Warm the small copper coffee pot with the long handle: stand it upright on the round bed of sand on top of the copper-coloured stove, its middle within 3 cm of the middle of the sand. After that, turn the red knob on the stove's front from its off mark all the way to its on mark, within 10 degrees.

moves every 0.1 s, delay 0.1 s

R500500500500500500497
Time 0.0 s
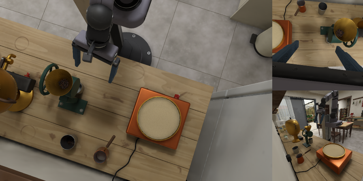C585 R461695284477591465411495545127e496604378

R502500494501500501500
R506501486504500503492
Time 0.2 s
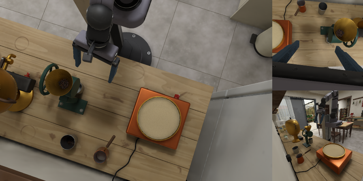C585 R461695283477591465411494545125e495604377

R510504474506501507500
R512507462505502511492
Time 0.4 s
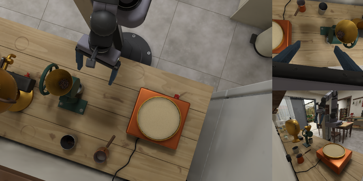C585 R463696278472591469412488545117e493603370

R510511455501504514500
R507514452496506515492
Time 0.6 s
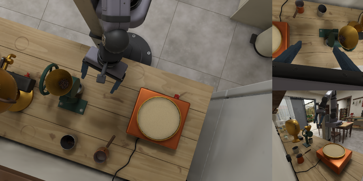C585 R465698268462588472415478547109e492603358

R504518452491506514500
R503523454487505512492
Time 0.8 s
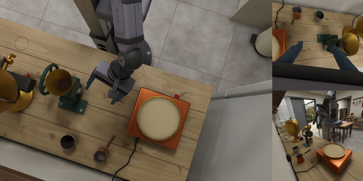C585 R466702258451582470420471552101e494605345

R502528456485504508500
R502532459485502505493
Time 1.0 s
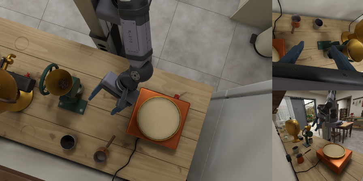C585 R467709246443573462424472559086e497609335

R502537463486501502500
R504541467486499500492
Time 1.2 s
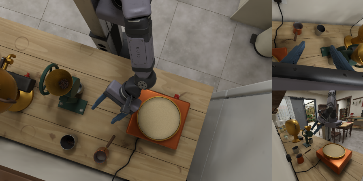C585 R467715240442569457425475561086e499614326

R505544470487498498500
R507546472488497496494
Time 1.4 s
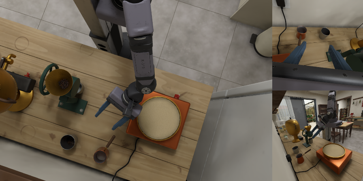C585 R469727232444564448423484562072e500620317

R509545472489496495500
R512542472490495494500
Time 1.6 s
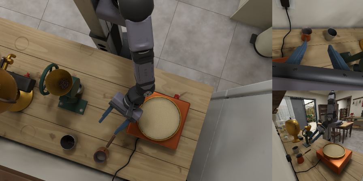C585 R471737225448562441421491561072e501627310

R512534476492495495500
R509523483493496496500
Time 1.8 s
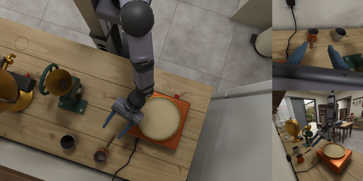C585 R474744220452560436419497558072e502634305

R505512490
R502505496498499499497
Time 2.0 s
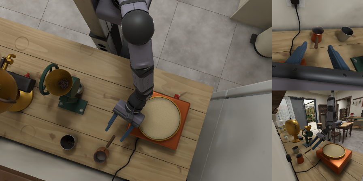C585 R475745219453559434418499558072e502637303

R500501500499499500497
R499500501500499500500
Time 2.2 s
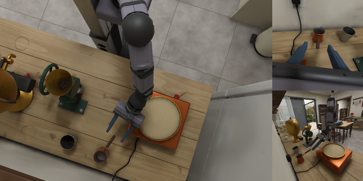C585 R475746219454559433418500557069e502637302

hold
R500500500
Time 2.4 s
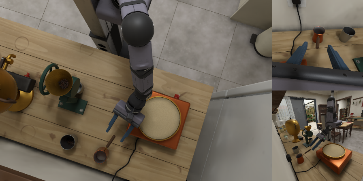C585 R475746219454559433418500557069e502637302

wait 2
R499500499500500500496
R496504495
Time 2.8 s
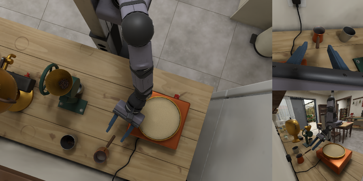C585 R475746219454559433418500557067e502637302

R493509490500501500490
R489514485
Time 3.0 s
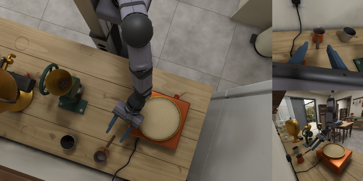C585 R473748216454559434418500557057e501639301

R486517481500500500492
R485518479
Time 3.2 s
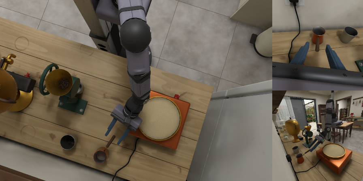C585 R470752211454559434418500557049e499644298

R486517480500500500496
R490513484
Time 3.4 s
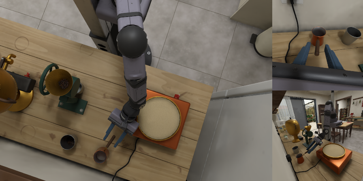C585 R467755208454559434418500557045e497649296

R493510489
R496505494
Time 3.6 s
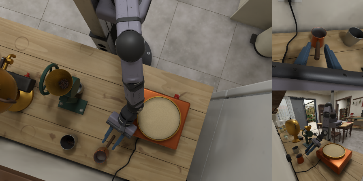C585 R465758205453559434418500557045e496652294

hold
hold
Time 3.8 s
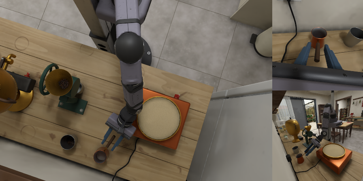C585 R465758205454559434418500557045e496652294

R500500500500500500460
R500500500500500500460
R500500500500500500460
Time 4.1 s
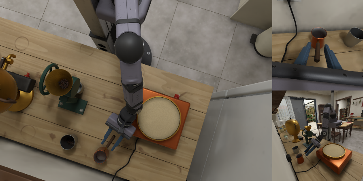C585 R465758205454559434418500557015e496652294

R500500500500500500484
R500499500
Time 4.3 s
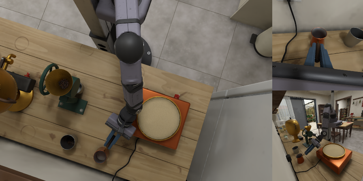C585 R465758205454559434418500557013e496652294

R500492500
R500483500
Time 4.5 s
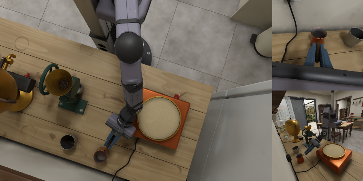C585 R465758205454559434418500557013e496651295

R500473500
R500469500
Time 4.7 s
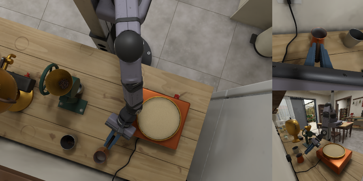C585 R465753205454559434418500557013e496647296

R500473500
R500480500
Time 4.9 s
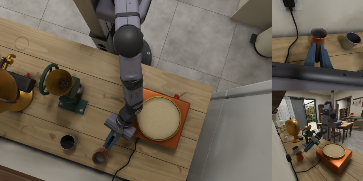C585 R465745205454559434418500557013e496643298

R500490500
hold
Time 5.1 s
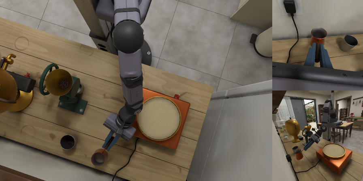C585 R465743205454559434418500557013e496641299

hold
hold
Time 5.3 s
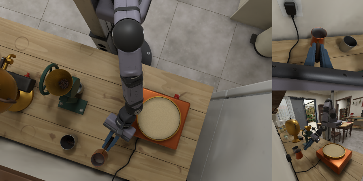C585 R465743205454559434418500557013e496641299

R504491502
R510483506
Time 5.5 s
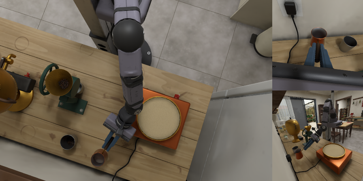C585 R466741205454559434418500557013e496640300

R517474511499501500500
R524469515
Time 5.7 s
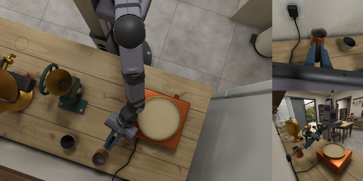C585 R471735208453559434418500558013e498636303

R530467519500501500500
R535470523500501500500
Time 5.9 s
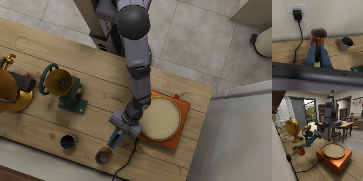C585 R478728213453559434419500558013e501630308

R539475525
R543481527500502500500
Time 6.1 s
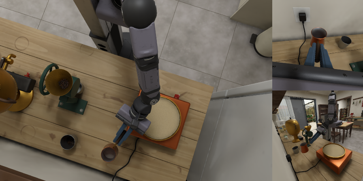C585 R486723218453559435419500559013e505625313

R545489528
R546495529
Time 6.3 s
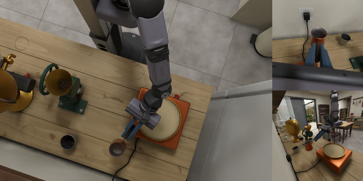C585 R494721223452559435420500560013e510623317

R545498529500501500500
R545499529
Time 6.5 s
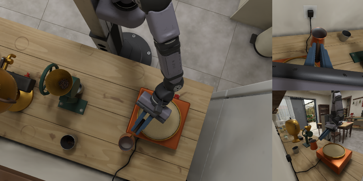C585 R506720230451559436420500561013e515622320

R546500529500501500500
R546501530500502500500
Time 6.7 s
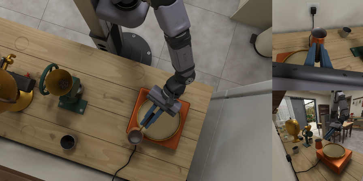C585 R516720237451559436421500561013e520622323

R546501530
R545503529500501500500
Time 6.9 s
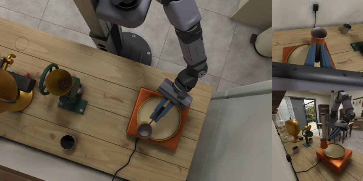C585 R523720242450559437422500562013e525622326

R539510524
R531520520500501500500
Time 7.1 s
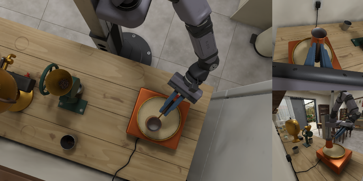C585 R534723248449559437422500563013e530625328

R519524511
R508522504
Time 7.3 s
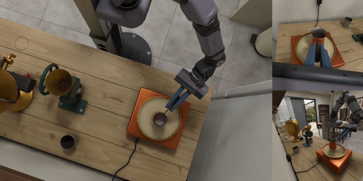C585 R537727250449559438423500563013e535628328

R501517501
R500511500
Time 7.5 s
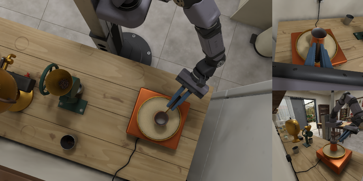C585 R537731250449559437423500563013e536631327

R500506500
hold
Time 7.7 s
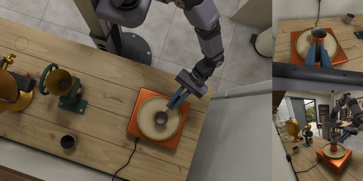C585 R537732250449558437422500563013e537632326

hold
R500502500501500499532
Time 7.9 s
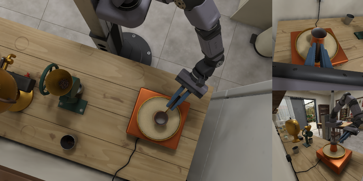C585 R537732250449558437422500563013e537632326

hold
hold
